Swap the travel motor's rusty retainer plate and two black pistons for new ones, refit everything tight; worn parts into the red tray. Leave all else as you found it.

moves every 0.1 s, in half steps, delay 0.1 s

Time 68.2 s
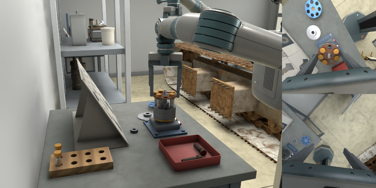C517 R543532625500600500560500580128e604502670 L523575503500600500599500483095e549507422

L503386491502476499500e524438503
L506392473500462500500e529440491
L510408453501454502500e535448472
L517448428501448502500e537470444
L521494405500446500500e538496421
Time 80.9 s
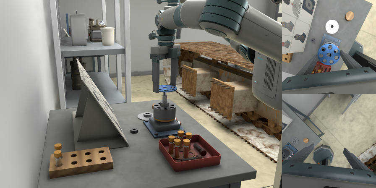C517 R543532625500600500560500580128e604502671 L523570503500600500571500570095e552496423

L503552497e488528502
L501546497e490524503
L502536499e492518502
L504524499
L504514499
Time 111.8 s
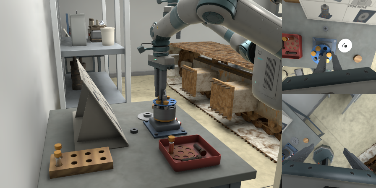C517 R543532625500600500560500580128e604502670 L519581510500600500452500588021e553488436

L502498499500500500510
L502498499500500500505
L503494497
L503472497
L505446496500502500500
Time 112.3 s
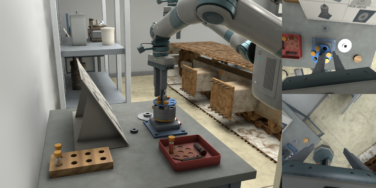C517 R543532625500600500560500580128e604502670 L518580511500600500452500588030e553488436

L505418494500508500500
L507408489500516500500e521466493
L515416468500540500500e524474469
L526438444500564500500e523490440
L537480417500582500500e519516412
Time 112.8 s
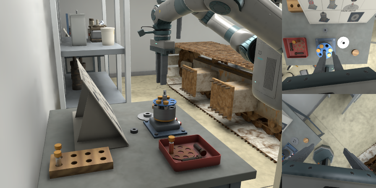C517 R543532625500600500560500580128e604502670 L520564508500600500467500594026e557482433

L542518401500590500500
L538546394500592500500
L531558392499594498500
L520560391497594499500e517568400
L511560390497596499500e523566407
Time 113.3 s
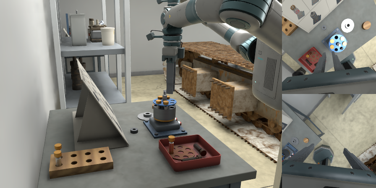C517 R543532625500600500560500580128e604502670 L527569486500600500535500594026e561490410

L503558390500596500500e530566409
L496558388500594500500e533570412
L490558388500594500500e536568420
L486556389498592501500
L485548404498578501500
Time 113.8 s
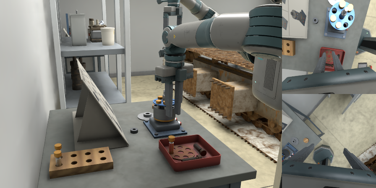C517 R543532625500600500560500580128e604502671 L526583461500600501588500547026e568505389

L489538424498558501500
L494522454498534501500
hold
hold
hold
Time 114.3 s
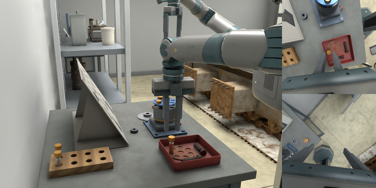C517 R543532625500600500560500580128e604502671 L524589449500600500599500515026e574514380

hold
L502506499
L502514499
L502530499
L502538499
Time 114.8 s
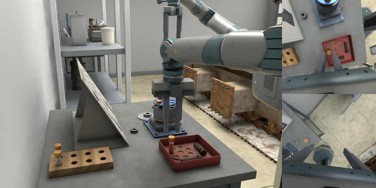C517 R543532625500600500560500580128e604502670 L524591449500600499599500515026e573514380

L502534499
L502522499
hold
L504502499502500499486
hold
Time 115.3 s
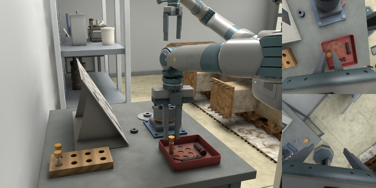C517 R543532625500600500560500580128e604502670 L524597449500600499599500515024e572517380

hold
hold
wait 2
L502474499e501482504
L502448499e504468505
L502418506501498502500
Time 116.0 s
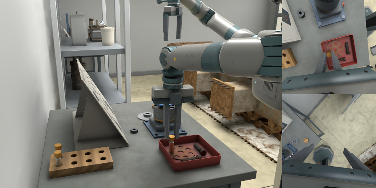C517 R543532625500600500560500580128e604502670 L524595449501600500599499515021e573517380

L504406513
L506404534498496501500
L509412556500496500500
L511428582500494500500e466450559
L512444599500494500500e460450571
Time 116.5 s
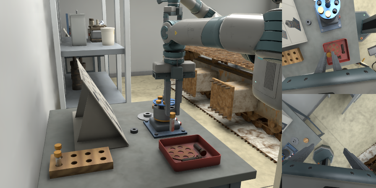C517 R543532625500600500560500580128e604502671 L525576456500600500599500517021e572507384

L516458610500492500500e452456582
L516466617500492500500e450462589
L517472620e452466593
L516474619502494499500e455468596
L516474619502494499500e460470599
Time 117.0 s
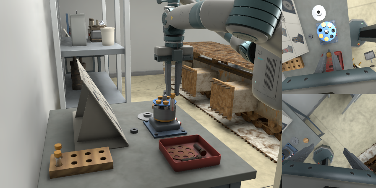C517 R543532625500600500560500580128e604502671 L528567481500600499598500522021e563497402

L517474614500494500500e463472597
L515476600501494502500e471478589
L512480580e480482569
L508488546
L506494519
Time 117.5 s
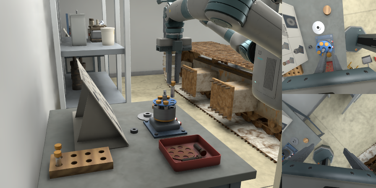C517 R543532625500600500560500580128e604502670 L531563504500600499596500526021e556490422

hold
hold
hold
L501506497
L501518497
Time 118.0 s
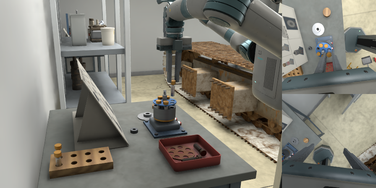C517 R543532625500600500560500580128e604502670 L531562505500600500596500526021e555490424

L501536497
L503552497
L503562497
L504562499e484532503
L502552499e488526502
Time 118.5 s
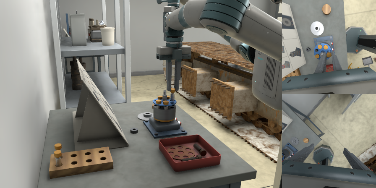C517 R543532625500600500560500580128e604502671 L531573505500600500596500526021e553494424

L504542499e490522503
L502526499e492518502
L504516499e494512502
Le496506501
L501502497
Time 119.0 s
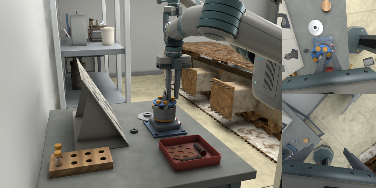C517 R543532625500600500560500580128e604502670 L531580506500600500596500526021e551499424

hold
hold
hold
L503498497500500500510
L503498497500500500505
hold
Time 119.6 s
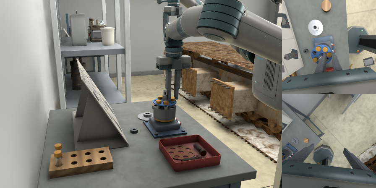C517 R543532625500600500560500580128e604502670 L531581505500600500597500526029e551499424

hold
L502484499
L502460499
L502432499
L503412497e519458500
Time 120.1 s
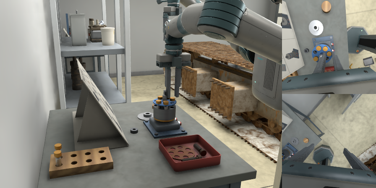C517 R543532625500600500560500580128e604502670 L531577505500600500597500526026e552498424

L498400488e524454497
L495398477e527456487
L483412453e527470473
L473438427e526490450
L463472403500500500506e522510437
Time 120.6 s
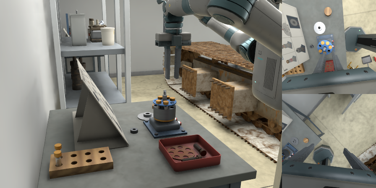C517 R543532625500600500560500580128e604502670 L529557500500600500596500526026e557488421

L457502390e520526429
L459520396e517534434
L466524412e514532445
L476518438
hold
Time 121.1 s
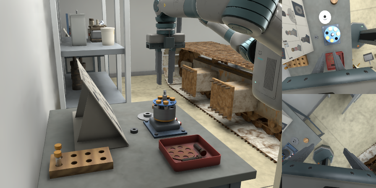C517 R543532625500600500560500580128e604502670 L520558479500600500596500526032e562493406

hold
L501498496500500500500
hold
hold
B502502496
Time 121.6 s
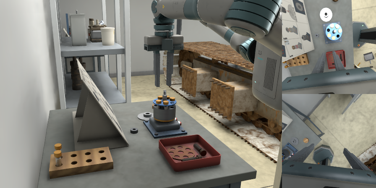C517 R543532625500600500560500580128e604502671 L518558477500600500596500526032e563494404

B507507483
B514513466
B520519451
B524523441
L501500497 B526524437
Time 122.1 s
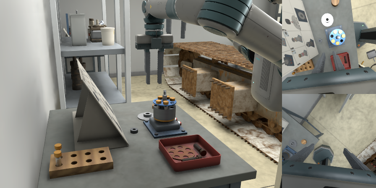C517 R550532631500600500569500573128e613502670 L508558487500600500599500515032e548495408

B526523439
B522520447
B516515460
B509508477
hold
